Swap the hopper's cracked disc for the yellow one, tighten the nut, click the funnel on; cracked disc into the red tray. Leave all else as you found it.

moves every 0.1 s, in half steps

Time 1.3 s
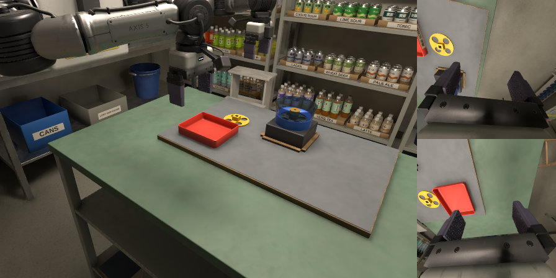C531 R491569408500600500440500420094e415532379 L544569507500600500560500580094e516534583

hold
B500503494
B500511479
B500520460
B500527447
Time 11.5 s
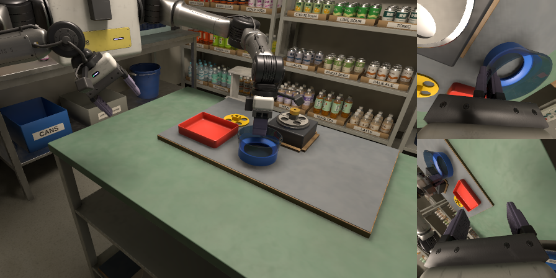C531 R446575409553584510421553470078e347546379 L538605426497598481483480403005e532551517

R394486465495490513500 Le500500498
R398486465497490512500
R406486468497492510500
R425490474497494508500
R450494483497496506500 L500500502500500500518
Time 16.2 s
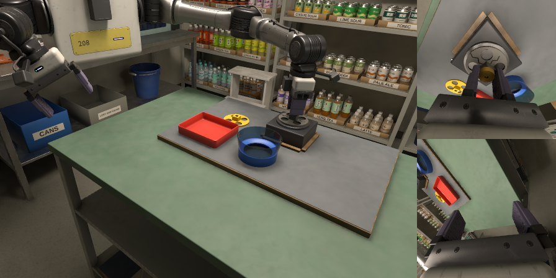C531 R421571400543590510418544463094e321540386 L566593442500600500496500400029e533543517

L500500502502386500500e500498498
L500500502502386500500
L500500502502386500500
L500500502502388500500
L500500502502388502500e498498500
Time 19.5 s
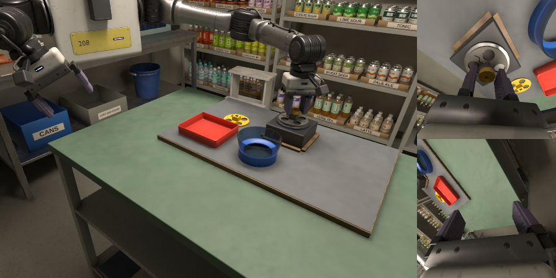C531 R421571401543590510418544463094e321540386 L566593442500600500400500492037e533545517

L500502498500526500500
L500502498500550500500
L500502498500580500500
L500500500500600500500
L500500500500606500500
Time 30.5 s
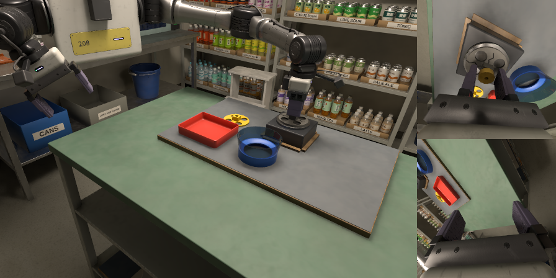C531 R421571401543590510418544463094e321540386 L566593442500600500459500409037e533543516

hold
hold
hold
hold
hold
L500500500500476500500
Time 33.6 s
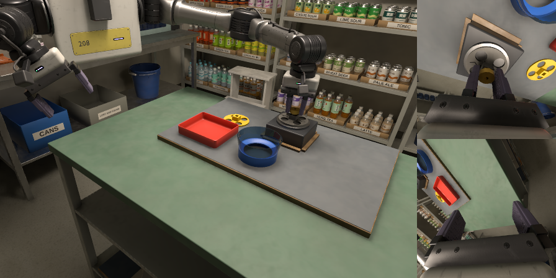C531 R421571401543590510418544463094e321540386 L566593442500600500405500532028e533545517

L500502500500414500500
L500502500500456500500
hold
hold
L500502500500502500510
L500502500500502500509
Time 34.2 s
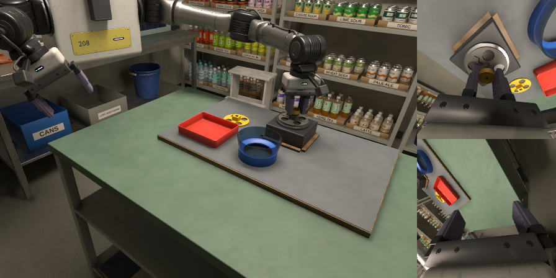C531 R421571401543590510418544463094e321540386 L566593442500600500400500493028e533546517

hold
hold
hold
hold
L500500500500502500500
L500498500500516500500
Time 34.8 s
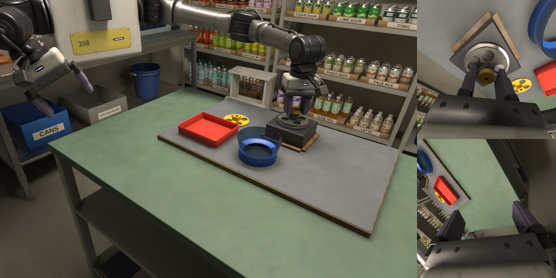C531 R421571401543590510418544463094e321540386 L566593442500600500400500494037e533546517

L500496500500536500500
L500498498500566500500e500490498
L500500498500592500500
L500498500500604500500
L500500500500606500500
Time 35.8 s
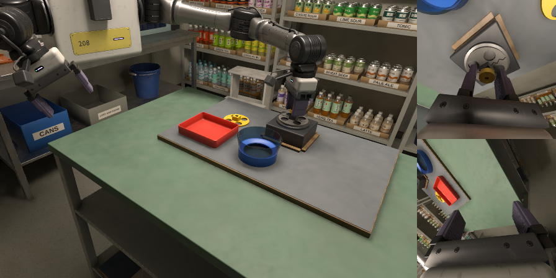C531 R421571401543590510418544463094e321540386 L566593442500600500488500599037e533544516

L500500500500606502500
L500500500500608500500e500496500
L500500500500608500500
L500500500500606500500
L500502500500606500500e500494502
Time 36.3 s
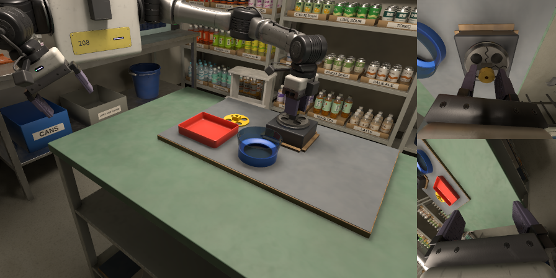C531 R421571401543590510418544463094e321540386 L566593442500600501575500566037e533544516

L500500500498606500500
L500498500498608500500
L500498500500608500500
L500500500500606500500
L500500500500606500500e500494500
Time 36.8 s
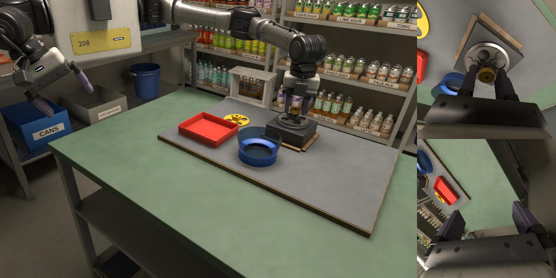C531 R421571401543590510418544463094e321540386 L566593442500600500594500466037e533544516

L500500500500606500500
L502500500500606500500
L500502500500606500500
L500500500498606500500
L500500500498608500500e502492502
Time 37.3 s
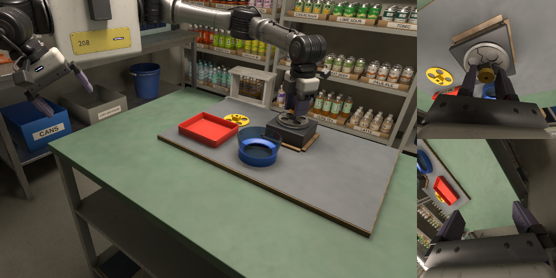C531 R421571401543590510418544463094e321540386 L566593442500600500525500403037e533543516

L500500500500608500500
L500498500500598500500
L500500500500562500500
L500502500500524500500
L500500500
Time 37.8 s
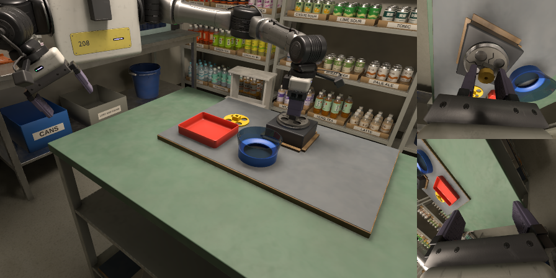C531 R421571401543590510418544463094e321540386 L566593442500600500459500409037e533543516

L500500500500500500485
hold
hold
hold
hold
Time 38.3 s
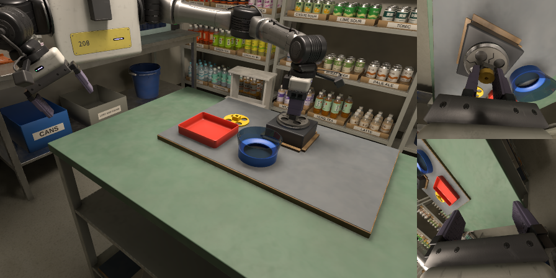C531 R421571401543590510418544463094e321540386 L566593442500600500459500409028e533543516

hold
L500500500500492500493
L500500500500456500504
L498500500500416500500
L498500500500394500500e502498498
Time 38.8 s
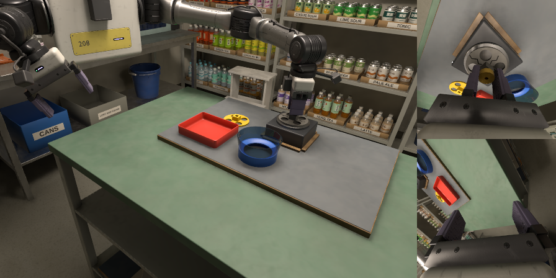C531 R421571401543590510418544463094e321540386 L566593442500600500499500400028e533543516

L498500500500390500500
L500500500500392500500
L500500498500390500500
L500500498500390500500e500498498
L500500498500390500500
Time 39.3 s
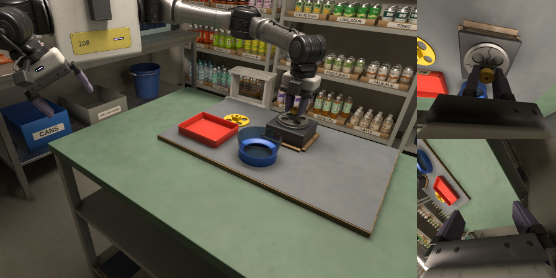C531 R421571401543590510418544463094e321540386 L566593442500600500578500437028e533543516

L500500498500390500500
L500500498500390500500
L500500498500392500500e500498498
L500500498500390500500
L500500498500390500500
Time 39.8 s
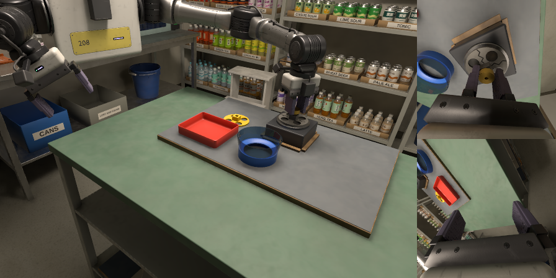C531 R421571401543590510418544463094e321540386 L566593442500600500591500541028e533543517

L500500498500390500500
L500500498500390500500e500500498
L500500498500390500500
L500500498500390500500
L502500498500390500500
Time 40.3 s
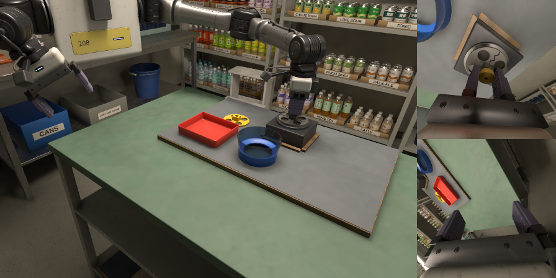C531 R421571401543590510418544463094e321540386 L566593442500600500515500599028e533544516

L502500500500390500500e500498500
L502500500500390500500
L502502500500390500500
L500502500500390500500
L500502500500390500500e500502500
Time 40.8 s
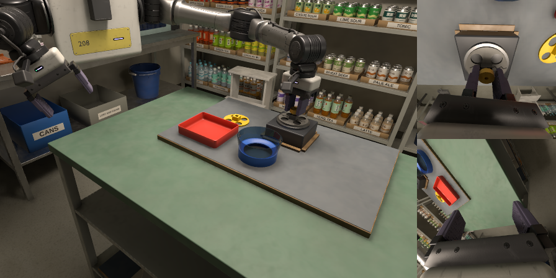C531 R421571401543590510418544463094e321540386 L566593442500600500432500573028e533545516

L500502500500390500500
L500502500500390500500
L500502500500398502500e500500498
L500502500500436500500
L500502500500474500500
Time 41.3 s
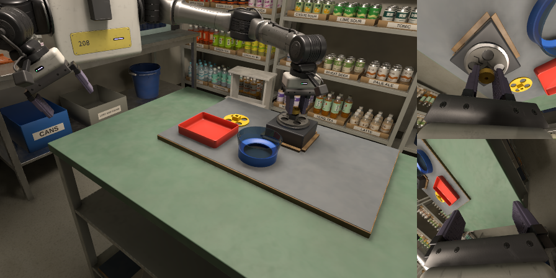C531 R421571401543590510418544463094e321540386 L566593442500600500400500494028e533545516

hold
hold
L500502500500502500510
L500502500500502500509
hold
hold
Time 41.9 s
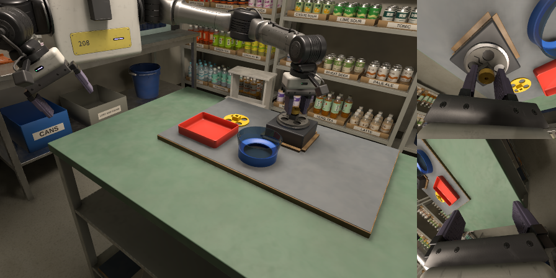C531 R421571401543590510418544463094e321540386 L566593442500600500400500493038e533545516

hold
hold
L500498500500502500500
L500498500500516500500
L500498500500536500500
L500498500500566500500
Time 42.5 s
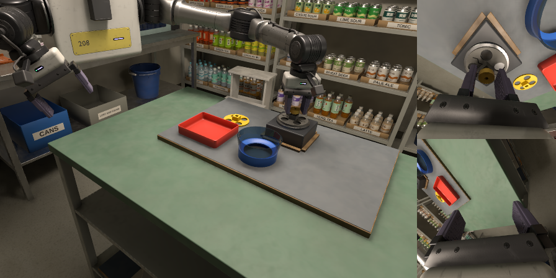C531 R421571401543590510418544463094e321540386 L566593442500600500401500512037e533545516

L500500500500592500500
L500500500500604500500
L500500500500606500500e502494496
L500500500500606500500
L500500500500606500500
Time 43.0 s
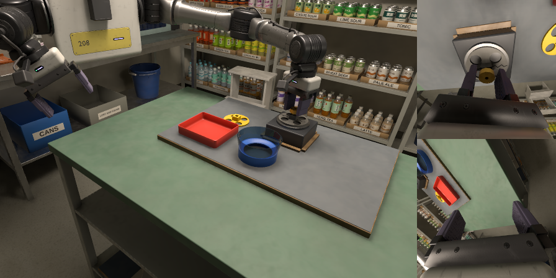C531 R421571401543590510418544463094e321540386 L566593442500600500451500587037e533544516

L500502500500606500500
L500500500500606502500e500494496
L500500500500606502500
L500498500500608500500
L500500500500608500500
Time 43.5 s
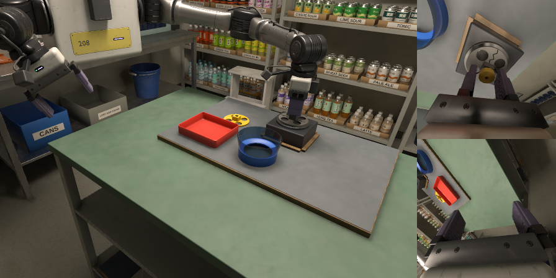C531 R421571401543590510418544463094e321540386 L566593442500600501545500589037e533544516

L500500500498606500500e502494500
L500500500498606500500
L500500500500606500500
L500500500500606500500
L500500500500606500500
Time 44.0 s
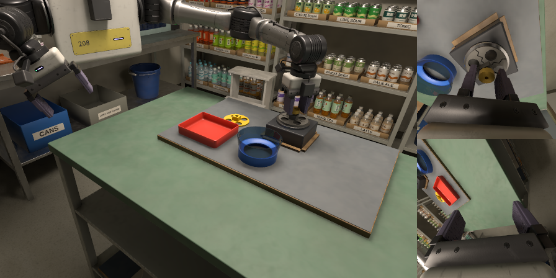C531 R421571401543590510418544463094e321540386 L566593442500600500599500514037e533544516

L500500500500606500500e500494500
L500500500500608500500
L500500500498606500500
L500500500498606500500
L500500500500606500500e500496498
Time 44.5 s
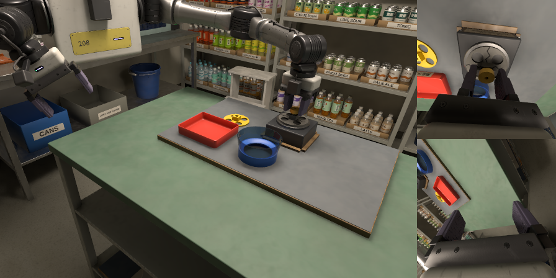C531 R421571401543590510418544463094e321540386 L566593442500600500574500433037e533543516

L500500500500606500500
L500500500500606500500
L500500500500606500500
L500500500500608500500e500494500
L500500500498600500500
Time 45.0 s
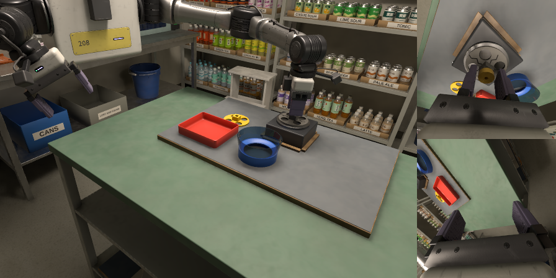C531 R421571401543590510418544463094e321540386 L566593442500600501477501403037e533543516

L502498500498564500500
L500500500500524500500
hold
L500502500500500500485
L500500500
hold
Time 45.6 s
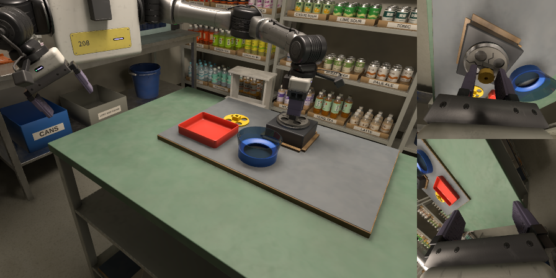C531 R421571401543590510418544463094e321540386 L566593442500600500459500409037e533543516

hold
hold
hold
hold
hold
L500500500500492500493
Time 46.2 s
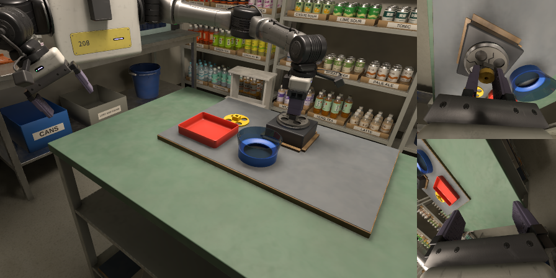C531 R421571401543590510418544463094e321540386 L566593442500600500459500409028e533543516

L500500500500456500504
L500500500500416500500
L500500500500394500500e502498496
L500500498500390500500
L500500498500390500500
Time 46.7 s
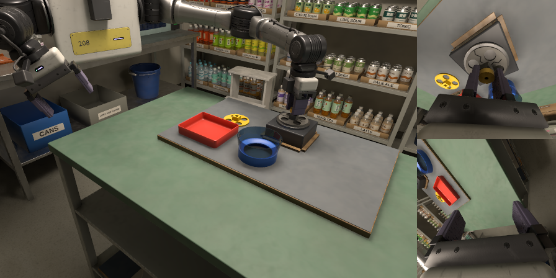C531 R421571401543590510418544463094e321540386 L566593442500600500528500404028e533543516

L500500498500390500500
L500500498500390500500e500496500
L500500498500390500500
L500500498502390500500
L500500498502390500500
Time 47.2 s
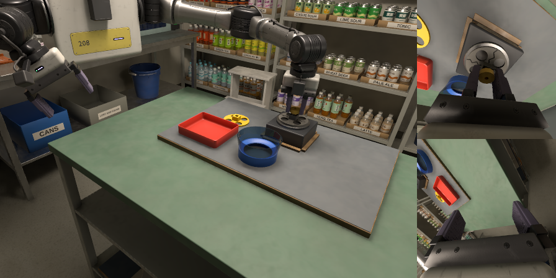C531 R421571401543590510418544463094e321540386 L566593442500600500596500472028e533543516

L500500498500390500500
L500500498500390500500e500496498
L500500498500390500500
L500500498500390500500
L500500498500390500500
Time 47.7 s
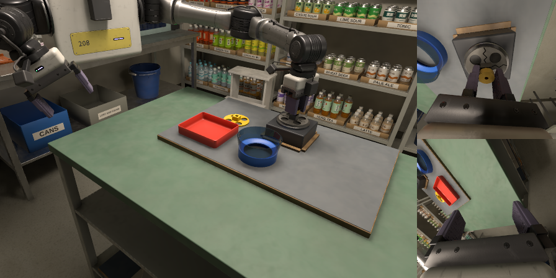C531 R421571401543590510418544463094e321540386 L566593442500600501575500566028e533543516

L500500498500390500500
L500500498500390500500e500502498
L500502498500390500500
L500502500500390500500
L500502500500390500500e502496500
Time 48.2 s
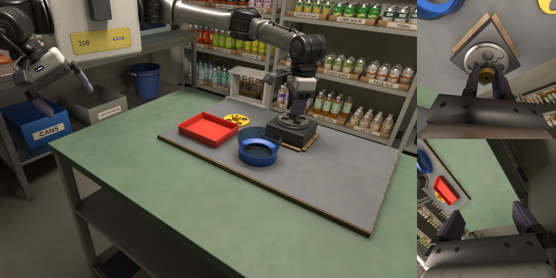C531 R421571401543590510418544463094e321540386 L566593442500600500495500600028e533545516

L500502500500390500500
L500502500502390500500
L500502500502390500500
L500502500500390500500
L500502500500390500500
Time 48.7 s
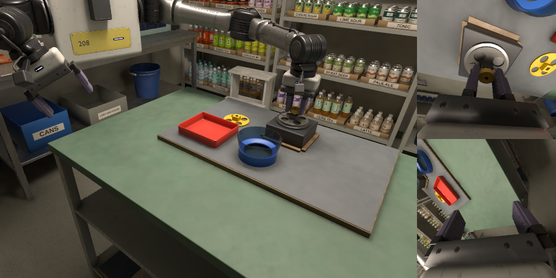C531 R421571401543590510418544463094e321540386 L566593442500600500413499550028e533545516

L500500500500398500500e500498502
L500496500502436500500
L500492500500476500500
L500494500500496500500
hold
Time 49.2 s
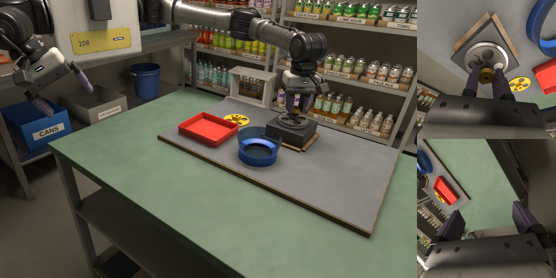C531 R421571401543590510418544463094e321540386 L566592442500600500400500493028e533544516

hold
hold
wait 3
L500484500500504500500
L498470502500510500500
L491466513500516500500
